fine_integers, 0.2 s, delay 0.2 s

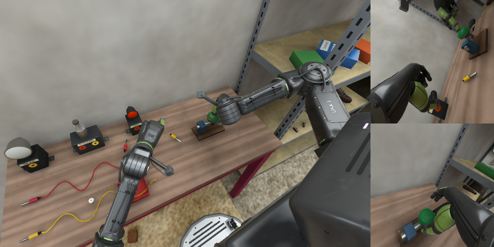R 494 -179 143, 36 3 -93, 49 -86 17, 78, tips 15 1 124, 24 94 125, 6 94 125, -10 40 66, -22 39 60. L 530 87 127, 61 -17 -77, -43 75 -51, 16, tips 17 -25 107, 17 -69 108, 6 -43 75, -10 -40 66, -21 -39 59. Base. Camera 108 217 737, 51 -33 -79, -51 -86 2
49442,-17938,14324,29037,8181,5574,7800,1510,60,12447,2383,9361,12508,580,9359,12531,-973,3994,6598,-2151,3925,5960,53008,8679,12714,-8069,23899,-5101,1601,1655,-2519,10656,1728,-6906,10808,609,-4334,7451,-986,-4010,6643,-2082,-3943,5941,0,0,0

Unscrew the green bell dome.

49607,-18203,12545,31382,-1309,2396,7807,1509,13,12438,2380,9410,12475,582,9377,12532,-971,4069,6586,-2138,3926,5954,53009,8721,12797,-8065,23893,-5108,1604,1658,-2511,10657,1705,-6959,10760,608,-4337,7485,-996,-4012,6658,-2050,-3945,5943,-8,2,-1
